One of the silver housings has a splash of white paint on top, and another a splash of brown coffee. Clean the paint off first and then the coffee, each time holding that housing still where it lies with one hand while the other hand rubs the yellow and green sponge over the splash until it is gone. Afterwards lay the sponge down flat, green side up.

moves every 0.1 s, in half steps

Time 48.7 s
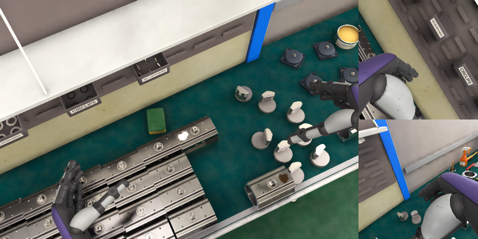C565 R585738364438573529549506587168t526481716i537682718m507683719r478684713l451681680e724712342 L425767326543509590588472461168t526518716i537318718m507317719r478316713l451319680e459846175

R501498498 L501498498
L501498498e481492496
R500498496 Le456484476
Le441478462
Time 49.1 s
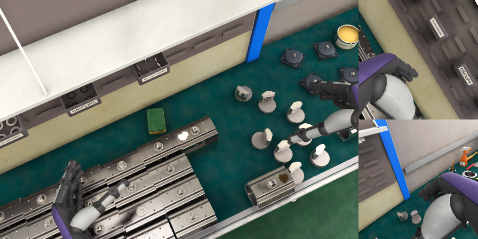C565 R585738364438573529549506587168t526481716i537682718m507683719r478684713l451681680e724712342 L425767326543509590588472461168t526518716i537318718m507317719r478316713l451319680e455845172

Le436474459
Le436470459
Le436466462
Le437462465
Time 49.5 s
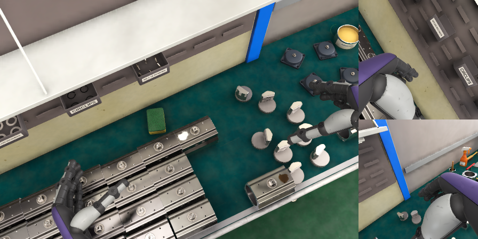C565 R585738364438573529549506587168t526481716i537682718m507683719r478684713l451681680e724712342 L426767326542509590588472461168t526518716i537318718m507317719r478316713l451319680e442839162

Le436460467
Le438458468
Le440456471
Le442452472
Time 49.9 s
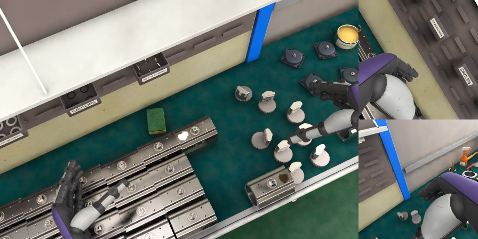C565 R585738364438573529549506587168t526481716i537682718m507683719r478684713l451681680e724712342 L425767326542509590588472461168t526518716i537318718m507317719r478316713l451319680e430831153

Le443450475
Le445448479
Le448448482
Le450446483
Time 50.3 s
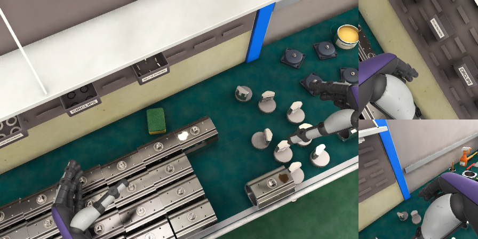C565 R585738364438573529549506587168t526481716i537682718m507683719r478684713l451681680e724712342 L426767326542508590588472461168t526518716i537318718m507317719r478316713l451319680e419821146

Le452446487
Le454444488
Le457444492
Le460444494
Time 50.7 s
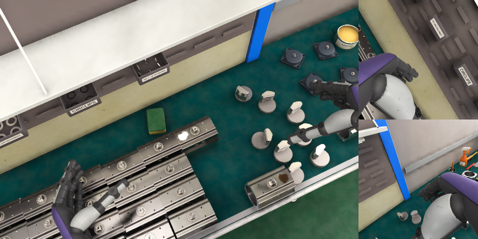C565 R585738364438573529549506587168t526481716i537682718m507683719r478684713l451681680e724712342 L426767326542508590588472461168t526518716i537318718m507317719r478316713l451319680e410810140

Le463446497
Le464446498
Le465446501
Le469448503
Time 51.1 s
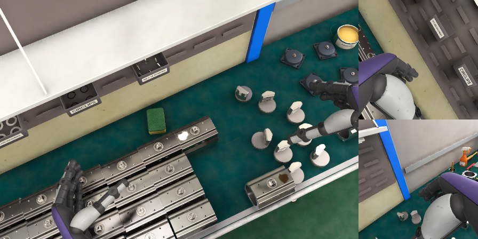C565 R585738364438573529549506587168t526481716i537682718m507683719r478684713l451681680e724712342 L425767326542508590588472461168t526518716i537318718m507317719r478316713l451319680e403799136

Le472450505
Le476452507
Le476452507
Le478454511
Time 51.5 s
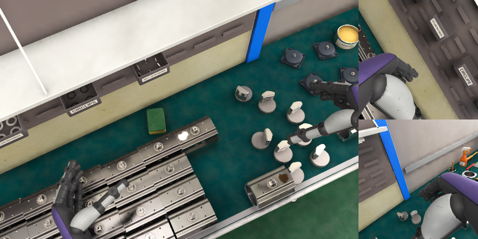C565 R585738364438573529549506587168t526481716i537682718m507683719r478684713l451681680e724712342 L425767326542508590588472461168t526518716i537318718m507317719r478316713l451319680e397788133

hold
Le493490517
hold
hold
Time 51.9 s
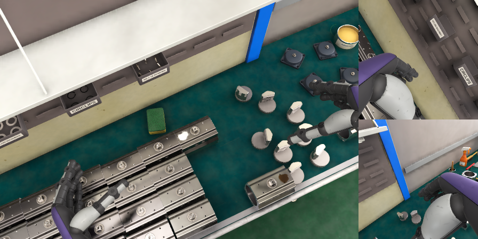C565 R585738364438573529549506587168t526481716i537682718m507683719r478684713l451681680e724712342 L425767326543509590588472461168t526518716i537318718m507317719r478316713l451319680e395783133

hold
hold
hold
Li502500500m501500500r500523502l500506503
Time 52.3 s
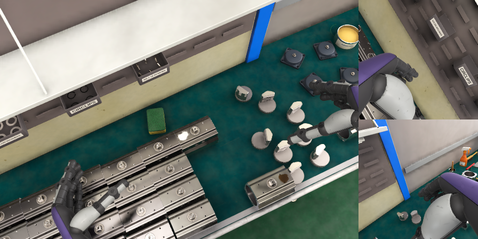C565 R585738364438573529549506587168t526481716i537682718m507683719r478684713l451681680e724712342 L425767326543509590588472461168t526518716i537318718m507317719r478317713l451319680e395783133

Li503500500m502500500r500568488l504547512
Li504500500m503500500r503605443l511597488
Lm503500500r505586413l513603438
Lr503541426l507561419
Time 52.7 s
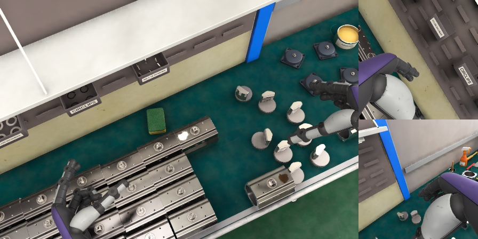C565 R585738364438573529549506587168t526481716i537682718m507683719r478684713l451681680e724712342 L426767326543509590588472461168t526519716i541318718m510317719r482429642l463431646e395782133

Lr502507464l502514439
Ll500498480
Lr501500496l501500496
Ri499500500m500495500 Lr500500496l501499497
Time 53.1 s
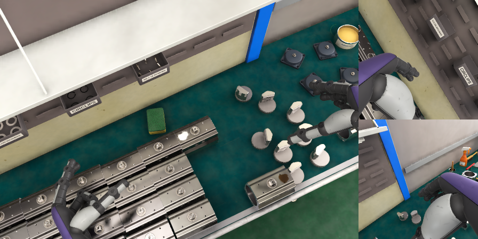C565 R585738364438573529549506587168t526481716i537682718m507683719r478684713l451681680e724712342 L425767326543509590588472461168t526519716i541318718m511317719r483431622l463433608e395783133

Ri496500500m500466495r500478502l501494503 Lr500500496l501500497
Ri493500499m501417469r500432488l504453512 Lr500500496l500499498
Ri491500499m503405428r503394443l511403488 Ll500499499
Rm504435421r505413413l512397438 Lr500499497l500499499
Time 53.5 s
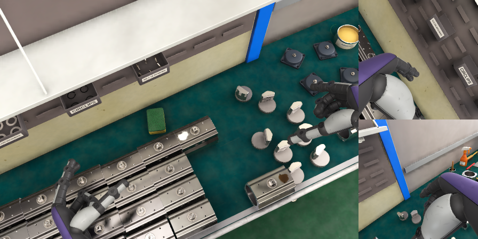C565 R585738364438573529549507587126t526481716i528682717m509586667r480589679l459603683e724712342 L425767326543509590588472461168t526519716i541318718m511317719r483431617l463432605e395783133

Rm503476445r503460421l507441416
Rr501494459l503485443
R501498498m500499494r500501487l500503477
Rr501500496l500502494
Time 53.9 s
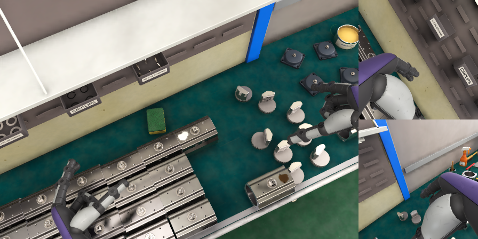C565 R585738364438573529549506587121t526481716i527682717m511576631r482570618l463568608e724712342 L425767326543509590588472461168t526519716i541318718m511317719r483430616l463432605e395783133

Rl500501495
Rr500501498
hold
hold
